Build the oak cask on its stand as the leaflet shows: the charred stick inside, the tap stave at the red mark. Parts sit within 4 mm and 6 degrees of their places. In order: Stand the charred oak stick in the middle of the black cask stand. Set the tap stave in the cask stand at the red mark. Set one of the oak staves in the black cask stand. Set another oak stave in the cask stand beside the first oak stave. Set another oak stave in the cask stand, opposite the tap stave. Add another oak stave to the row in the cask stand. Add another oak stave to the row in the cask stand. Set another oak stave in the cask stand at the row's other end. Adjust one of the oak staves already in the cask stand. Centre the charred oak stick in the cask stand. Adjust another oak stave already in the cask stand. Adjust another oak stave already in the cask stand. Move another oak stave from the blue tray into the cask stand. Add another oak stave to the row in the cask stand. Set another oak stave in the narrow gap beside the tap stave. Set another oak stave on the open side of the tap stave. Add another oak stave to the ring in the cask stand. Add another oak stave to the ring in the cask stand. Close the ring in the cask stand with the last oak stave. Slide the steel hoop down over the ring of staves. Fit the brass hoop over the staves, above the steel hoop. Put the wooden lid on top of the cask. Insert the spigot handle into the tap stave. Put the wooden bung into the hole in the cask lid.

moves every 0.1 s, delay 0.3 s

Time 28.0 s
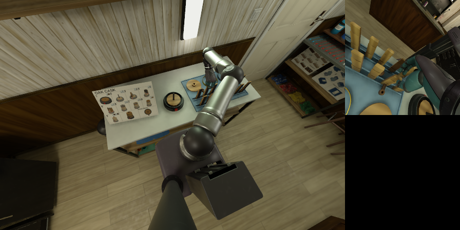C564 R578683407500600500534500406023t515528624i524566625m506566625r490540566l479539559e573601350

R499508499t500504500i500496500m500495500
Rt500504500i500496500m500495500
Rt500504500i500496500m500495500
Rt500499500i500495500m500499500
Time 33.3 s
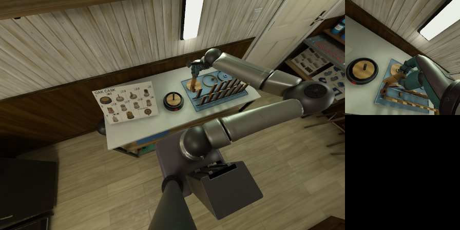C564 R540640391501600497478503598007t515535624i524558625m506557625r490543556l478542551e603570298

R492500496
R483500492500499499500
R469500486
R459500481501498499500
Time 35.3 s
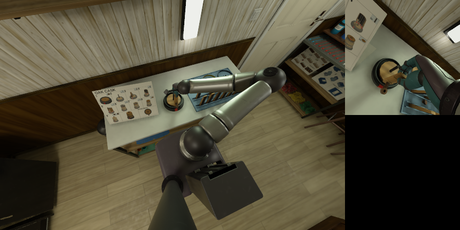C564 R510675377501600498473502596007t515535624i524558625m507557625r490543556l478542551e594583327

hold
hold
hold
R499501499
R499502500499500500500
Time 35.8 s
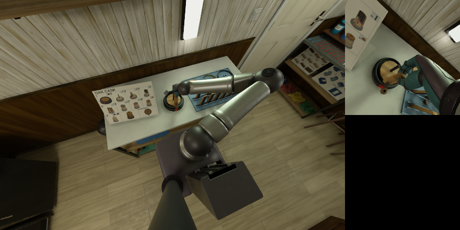C564 R510677377501600498473502596007t515535624i524558625m507557625r490543556l478542551e594584327

R499504500
R499504500
R500504499
R500503498
hold
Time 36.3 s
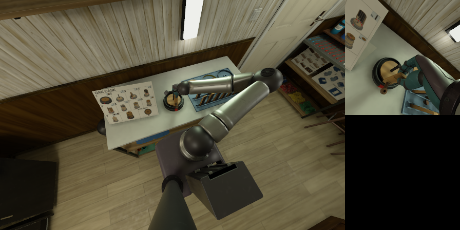C564 R509677377501600498473503596007t515535624i524558625m507557625r490543556l478542551e594584328

R500501497
R500501497
R500502498
R500504498
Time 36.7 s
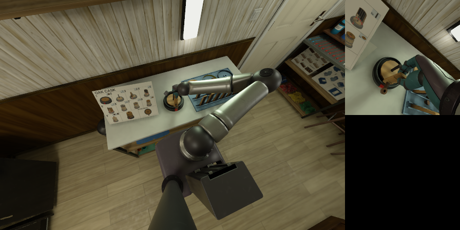C564 R509679377501600497473503596007t515535624i524558625m507557625r490543556l478542551e594585329

R500507499
R500509499
R500509499e501510503
R500507499e501510502
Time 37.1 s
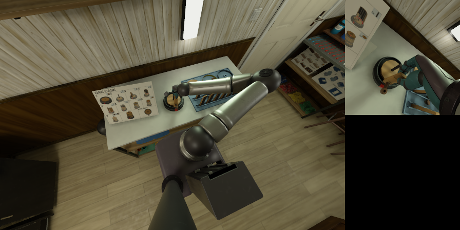C564 R509680377501600497472503596007t515535624i524558625m507557625r490543556l478542551e594586329

R500506499e500508502
R500505499e499506502
R500504499e501504501
Re499503501
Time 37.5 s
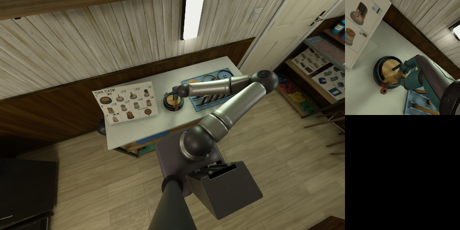C564 R509683377501600497473503596007t515535624i524558625m507557625r490543556l478542551e594589330

hold
hold
Rt500504499i500499500m500497499
Rt500501500i500501500m500500501
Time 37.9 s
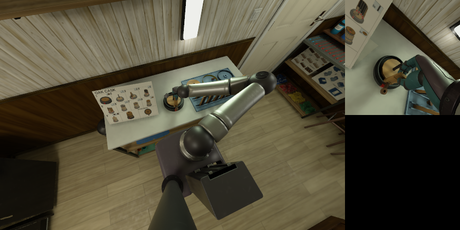C564 R509684377501600497473503596007t515535624i524558625m507556625r490543556l478542551e594591330

Rt500498500i500502500m500502500
Rt500496500i500504500m500504500
Rt500493500i500507500m500509499r500499502l500500502
Ri500505501r501497503l500499504
Rr500498506l500499503
Rt500499500i500501500m500501500r500499504l501498505
Rr500500503
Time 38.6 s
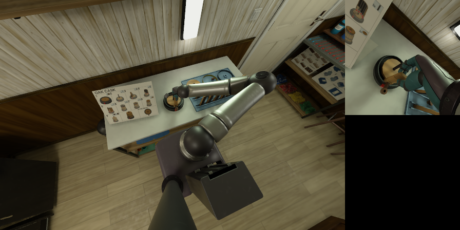C564 R509684377502600497473503596018t515530625i524563625m507563625r490542557l478542552e594591330

Rr500500502l500500503
Rr500500502l500500502
Rr500500502
Rr500500502
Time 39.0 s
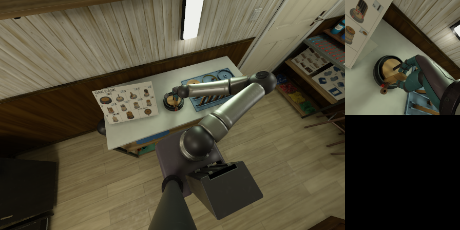C564 R509684377502600497473503596023t515527625i524565625m507566625r490540562l478539557e594591330

Rr500500502l501500501
Rr500500502
Re491485504
Re483469507
Re474458510
Re471457509
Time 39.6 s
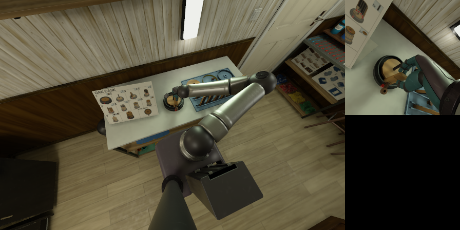C564 R509684377501600497473503596023t515527625i524565625m507566625r490540566l479539560e594591330

Re468459509
Re468461507
R500499499e466464507
R500497499e466466504
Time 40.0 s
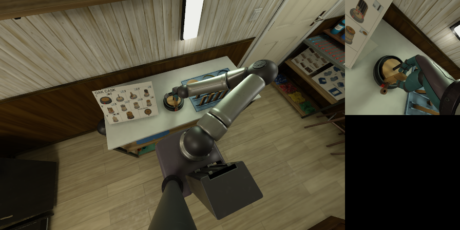C564 R509685377502600497472503596023t515527625i524565625m507566625r490540566l479539560e587579333

R500489499e469464498
R500477499e474461488
R500463498e475453476
R505457499e477450465
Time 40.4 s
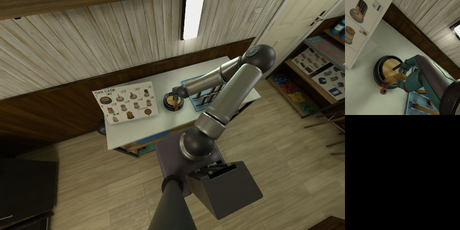C564 R509684377501600497472503596023t515527625i524565625m507566625r490540566l479539560e576567335

R522463501500499500500e489457460
R541476503e505472460
R557490504501498500500
R565500505501498500500
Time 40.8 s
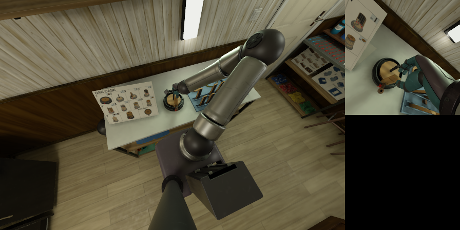C564 R510673377502600498472503596023t515527625i524565625m507566625r490540566l479540560e568552329

R568505505501497501500
R568507505501497501500
R569508504
R568508504501498500500
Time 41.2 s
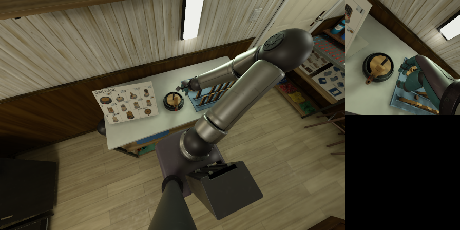C564 R529669379502600498470502596023t515527625i524565625m507566625r490540566l479540560e572546316

R566507504501498500500
R560508504501498500500
R549513503500498500500
R535519502
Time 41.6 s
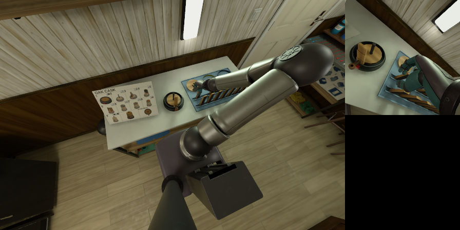C564 R552672381501600499468501595023t515527625i524565625m507566625r490540566l479540560e582549308

R520520501500499500500
R508517500
R502510499
hold
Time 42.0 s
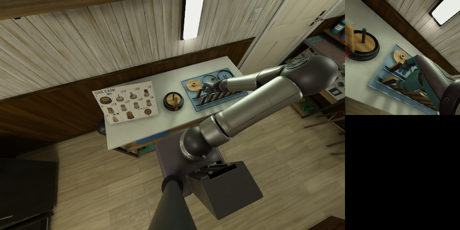C564 R567677382500600499466501594023t515527625i524565625m507566625r490540566l479540560e589554305

hold
hold
hold
R498505500
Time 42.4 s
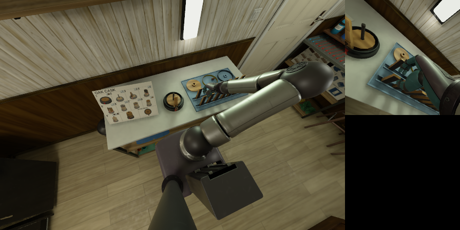C564 R569680382500600500465500594023t515527625i524565625m507566625r490540566l479540560e593559305

R498512502501499501500
R498519502
R499521501t500506500i500496500m500496500
R499519499500500500500
R499515499i500496500m500496500
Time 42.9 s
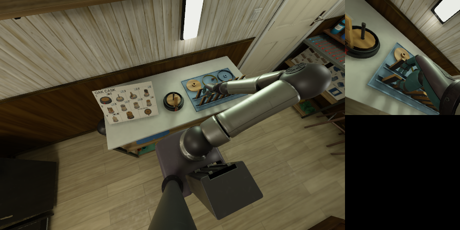C564 R568683383500600500465500594023t515527625i524565625m507566625r490540566l479540560e594560306

Rt500505500i500496500m500495500
Rt500505500i500496500
Rt500505500i500496500m500495500
R499500499t500501500i500495500m500495500
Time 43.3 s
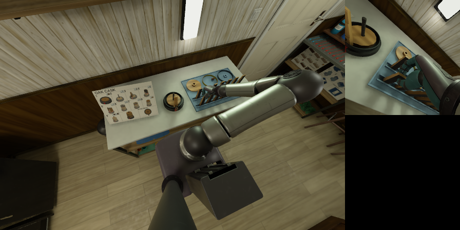C564 R568689383500600500464500593013t515533625i524561625m507561625r490540566l479540560e598567307

Rt501504498i499499499m499499499
Rt501509497i499498499m499498499r500501498l500500498
R499500499t501511497r500500497
Rt501509498i499497499m500497499l501500497
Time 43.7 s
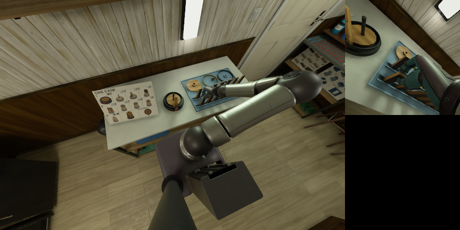C564 R568690383500600500465500593008t515534625i524557626m507557626r490540566l479540560e598568307

Rt501507498r500500497
Ri499496499m500496498r500500497l501500498
Rl500500498
Rr500500497l500500498
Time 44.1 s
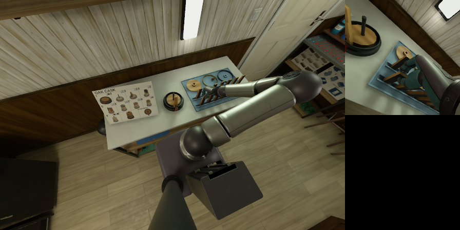C564 R568690383500600500465500593007t515537625i524559625m506558626r490540563l479540557e598568307

hold
Rr500501498l500501498
R499495499
R499487499
R499476499500502500500t500507498r500501499l500501499
R499465499500507500500
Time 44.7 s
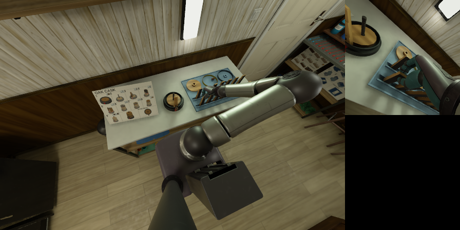C564 R568690383500600500465500593007t515537624i523559625m506558625r490540559l479540554e598568307

R499455499499515499500
R499446499499524499500
R499442500499529499500
R499444499499530500500
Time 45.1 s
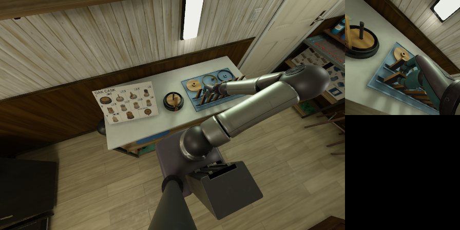C564 R568682383500600500469500595007t515537624i523559625m506558625r490541558l478541553e595562306

R499448499499529500500
R498456500499525500500
R497464501499520500500
R497470501499516500500
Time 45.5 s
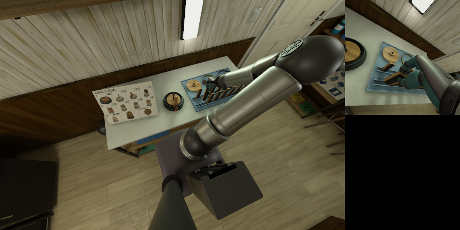C564 R568663383500600499500501600007t514537624i523559625m506558625r490542558l478541553e577542304

R498473501500514500500
R498474500500514500500
R494477502500514500500
R487482505499513500500
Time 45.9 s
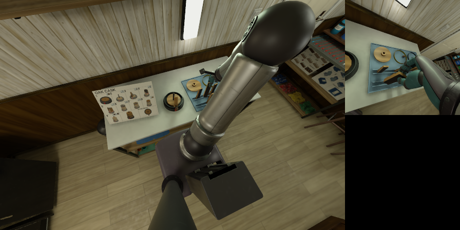C564 R568651383499600497524503597007t514537624i523559625m506558625r490542558l478541553e550530305

R481486508499513499500e445502506
R478488509499513499500
R476488511500513499500
R467491515500514500500e441513506
